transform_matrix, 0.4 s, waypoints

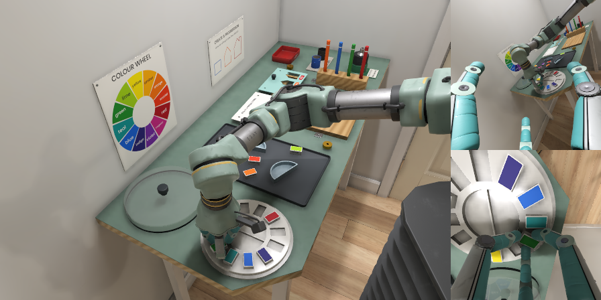R 519 -181 829, 1 -1 -100, 86 51 0, 23, tips 0 -18 146, 17 10 146, -18 10 146. L 425 108 1051, 23 -97 -7, -97 -22 -4, 142, tips 0 82 147, 71 -41 147, -71 -41 147. Base. Camera 476 229 1460, 4 -75 -66, -100 0 -6
right matrix: -0.513 0.858 0.007 0.519 0.858 0.513 -0.006 -0.181 -0.009 0.003 -1.000 0.829; gripper: 0.023; thumb: 0.000 -0.018 0.146; index: 0.017 0.010 0.146; middle: -0.018 0.010 0.146
left matrix: -0.022 -0.974 0.226 0.425 -0.078 -0.224 -0.972 0.108 0.997 -0.039 -0.071 1.051; gripper: 0.142; thumb: 0.000 0.082 0.147; index: 0.071 -0.041 0.147; middle: -0.071 -0.041 0.147
base: 0.000 0.000 0.000

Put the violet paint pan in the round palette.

right matrix: -0.513 0.858 0.007 0.517 0.858 0.513 -0.006 -0.191 -0.009 0.003 -1.000 0.857; gripper: 0.033; thumb: 0.000 -0.025 0.146; index: 0.022 0.013 0.146; middle: -0.022 0.013 0.146
left matrix: -0.023 -0.974 0.226 0.425 -0.078 -0.224 -0.972 0.108 0.997 -0.040 -0.071 1.050
base: -0.001 0.000 0.000
